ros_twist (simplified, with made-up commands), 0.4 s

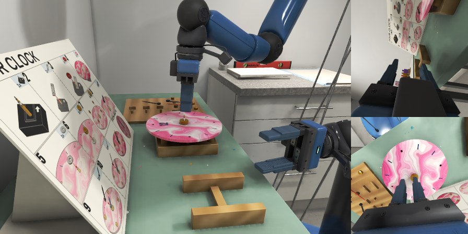R 508 65 952, 4 0 -100, 19 98 1, 20. L 368 263 920, 96 28 0, 0 0 -100, 60. Base. Camera 574 682 1157, -6 -93 -36, -100 6 1

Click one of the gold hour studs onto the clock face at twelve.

right_twist: {linear: {x: -0.036, y: -0.099, z: 0.000}, angular: {x: -0.23, y: -0.41, z: 1.50}}
right_gripper: {position: 0.020}
left_twist: {linear: {x: 0.000, y: 0.000, z: 0.000}, angular: {x: 0.00, y: 0.00, z: 0.00}}
left_gripper: {position: 0.060}
cmd_vel: {linear: {x: 0.000, y: 0.000}, angular: {z: 0.000}}
